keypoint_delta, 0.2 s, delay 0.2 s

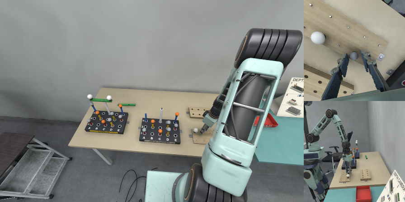R 354 719 384, 0 100 -1, -76 -1 -65, 38. Base. Camera 758, 0 74 67, 100 0 0

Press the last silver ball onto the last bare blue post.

R500501500471500475529500525 B500500500
